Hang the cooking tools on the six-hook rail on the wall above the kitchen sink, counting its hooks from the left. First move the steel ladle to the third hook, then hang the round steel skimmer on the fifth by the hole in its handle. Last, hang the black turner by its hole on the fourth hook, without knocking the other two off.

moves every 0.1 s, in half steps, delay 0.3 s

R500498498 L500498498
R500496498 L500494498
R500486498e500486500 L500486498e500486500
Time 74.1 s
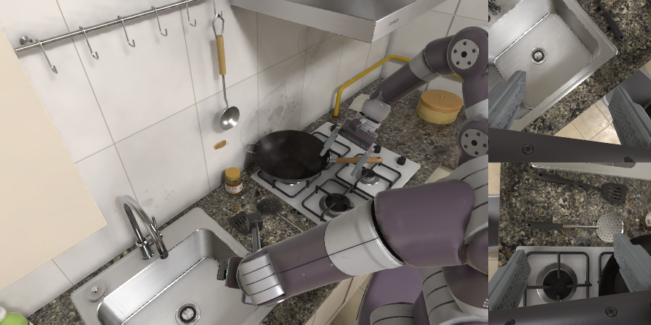C542 R562664423454587479423473558094e605564391 L495652331486587547598519494094e554558292

R502470498e500470502 L502472500e498470500
R502458500e500458500 L502458500e498458500
R500448500e501454496 L500448498e504456499
R500446498e503454494 L500446498e506456499
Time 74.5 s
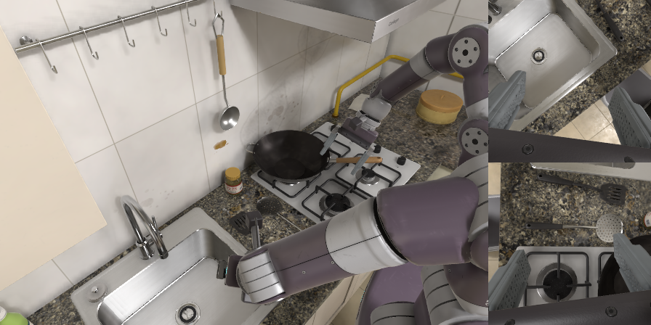C542 R562661423454587479423473558094e605561391 L495649331486587547598519494094e554555292

R500452498e501456496 L500452498e504456499
R500456500e500458500 L502456498e500458500
R500458500e500458500 L502458498e500458500
R502458498e500456500 L500458500e498458500
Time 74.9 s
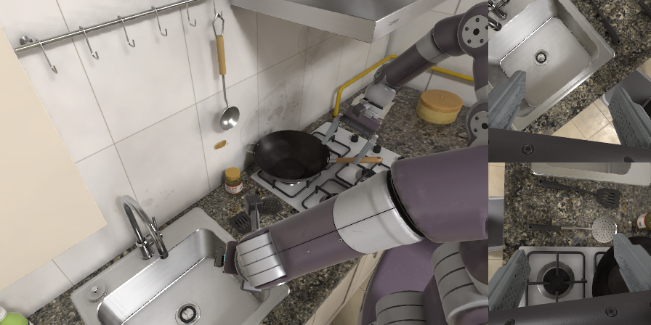C542 R562651423454587479423473558094e605554390 L495639331486587547598519494094e555548292

R502454498e500456500 L500456500e500458500
R500456498e500458500 L500458498e500458500
R500458498e500460500 L500458498e500458500
R500458500e500460500 L500458498e500458500
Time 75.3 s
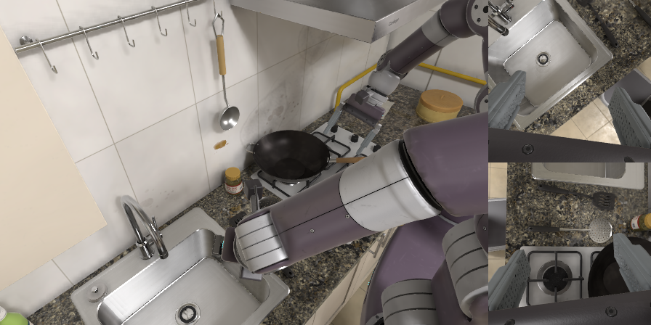C542 R562642423454587479423473558094e605545390 L495630331486587547598519494094e555539292

R500460500e500460502 L502460498e500458500
R500464498e499460504 L502464498e496458501
R502472498e497464508 L500472500e489462502
Re499478504
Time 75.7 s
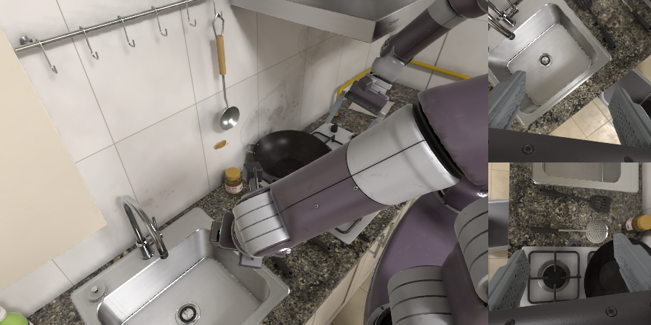C542 R562633424454587479423473558094e605536390 L495621331486587547598519494094e555530292

L496498501
R494504501498500500500
hold
hold
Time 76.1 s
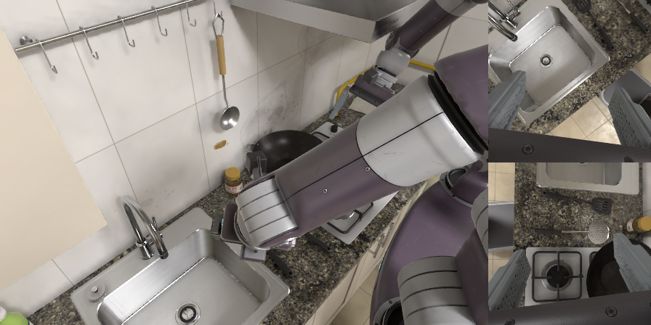C542 R563629422455586478423474558094e605529391 L496616330486587547598520494094e554523292

R495500505
hold
L495498505
L493496515497506506500
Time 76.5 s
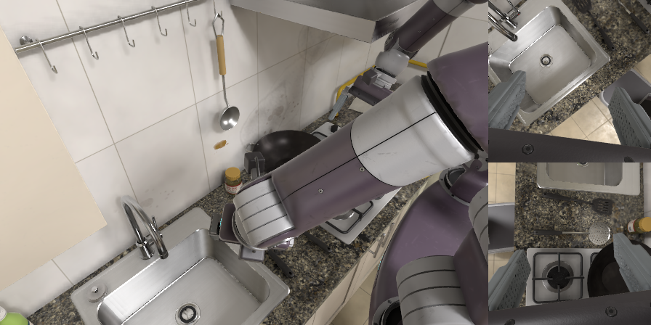C542 R563630421455586477423475558094e605529392 L495617330486587547598519494094e553523293

L493494527494512511500
L495490542493518519500
L496486550492522525500
L495484556489524529500
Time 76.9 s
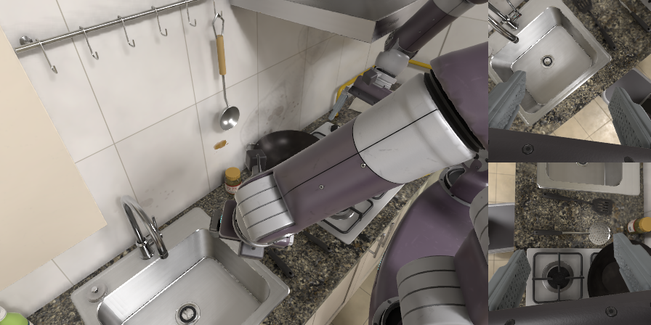C542 R563630421455586477423475558094e605529392 L495616332485587547597522491094e554523292

L493482556489526529500
L492482558489526527500
L492484558489526527500
L494484558489526529500
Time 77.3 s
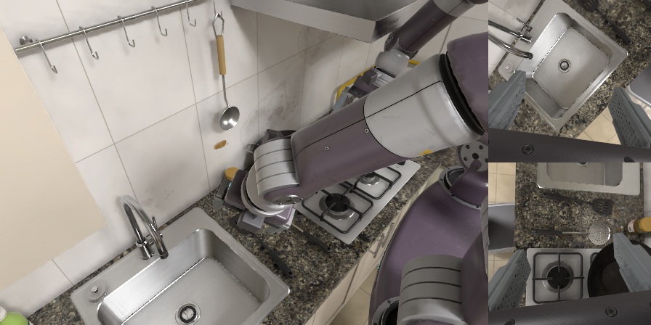C542 R563630421455586477423475558094e605529391 L495613341476587543589538474094e556523292

L495484556489526527500
L494482558491526527500
L495484556491526527500
L494484558491526527500
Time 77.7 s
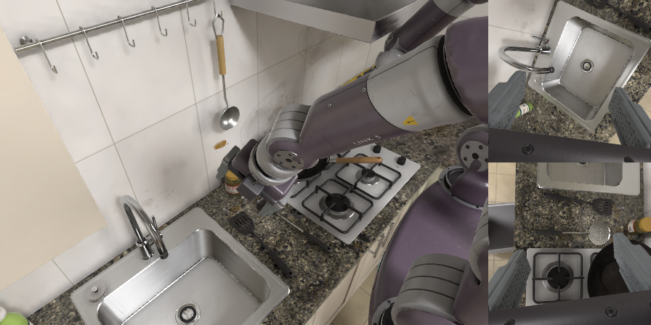C542 R563630421455586477423475558094e605529391 L494610352466585542573551454094e555522292

L494482560489526529500
L496484558489526529500
L494484558489526527500
L494484558489526527500
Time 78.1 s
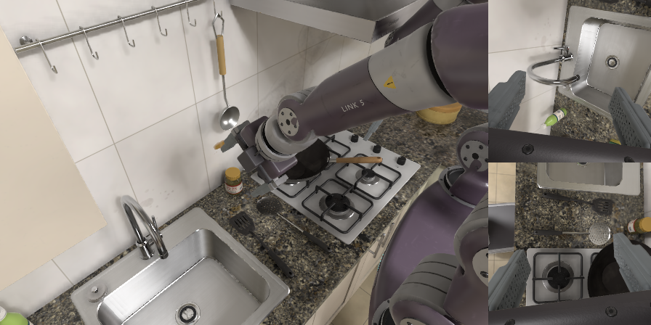C542 R563630421455586477423475558094e605529391 L493606363458580543551560439094e553522295

L495484556491526527500
L495484556491526529500
L495484556489526529500
L494482558489526529500
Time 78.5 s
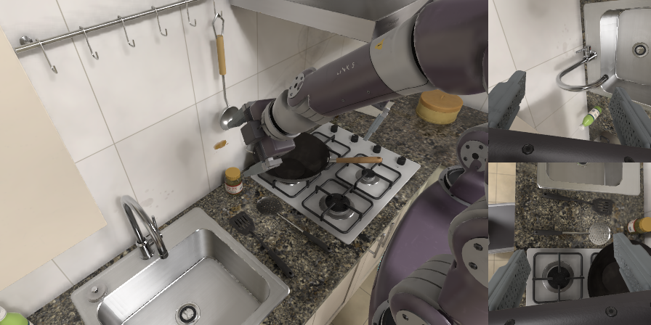C542 R563630421455586477423475558094e605529391 L493603374450574545526562426094e551523300

L494482558489524527500
L495482556489524527500
L494484558489526527500
L494484558489526529500
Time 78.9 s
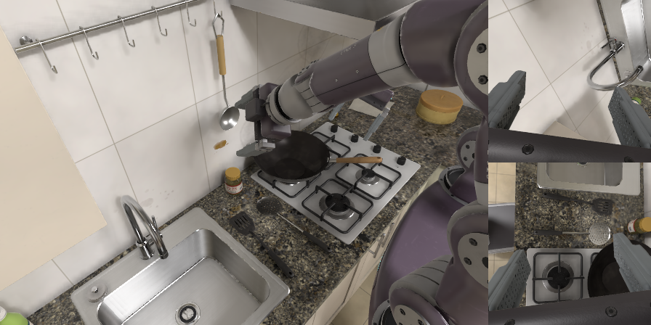C542 R563630421455586477423475558094e605529391 L493599386444567549499559419094e550525305

L494484558489526529500
L497482556491526527500
L496482558491526527500
L496484558489526527500
